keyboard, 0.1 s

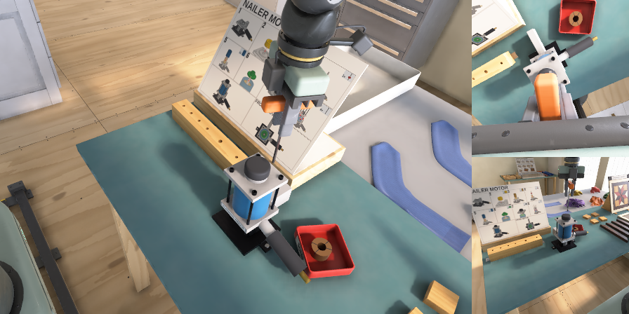R 110 346 429, 0 100 0, 27 0 -96, 19. Camera 1474, 7 71 70, 100 -9 0

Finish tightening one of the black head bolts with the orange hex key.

> d7 f4 s1 q11 x19
